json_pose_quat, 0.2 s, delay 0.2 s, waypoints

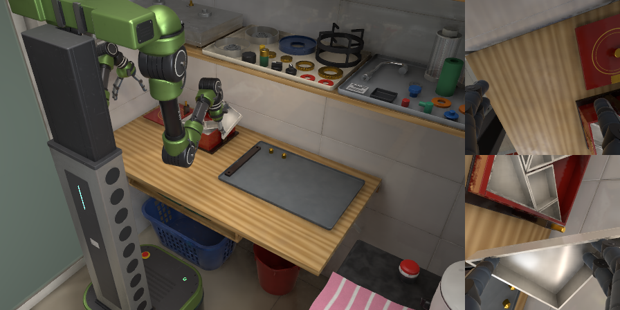R 538 -110 175, 66 16 -73, 63 40 66, 110, tips 0 -64 147, 12 68 147, -12 59 149. L 402 344 237, 0 0 -100, 91 -41 0, 126, tips 0 75 145, 12 -74 147, -12 -74 147. Base. Camera -796 -1097 1183, 66 47 -59, 57 -82 -1
{"right": {"position": [0.538, -0.110, 0.175], "rotation": [0.259, 0.482, 0.796, 0.260], "gripper": 0.110, "thumb": [0.000, -0.064, 0.147], "index": [0.012, 0.068, 0.147], "middle": [-0.012, 0.059, 0.149]}, "left": {"position": [0.402, 0.344, 0.237], "rotation": [0.001, -0.839, -0.545, 0.000], "gripper": 0.126, "thumb": [0.000, 0.075, 0.145], "index": [0.012, -0.074, 0.147], "middle": [-0.012, -0.074, 0.147]}, "base": [0.000, 0.000, 0.000]}

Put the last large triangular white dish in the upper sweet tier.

{"right": {"position": [0.534, -0.048, 0.193], "rotation": [0.172, 0.642, 0.667, 0.337], "gripper": 0.126, "thumb": [0.000, -0.100, 0.129], "index": [0.012, 0.073, 0.145], "middle": [-0.012, 0.108, 0.123]}, "left": {"position": [0.401, 0.344, 0.237], "rotation": [0.000, -0.842, -0.540, 0.000]}}
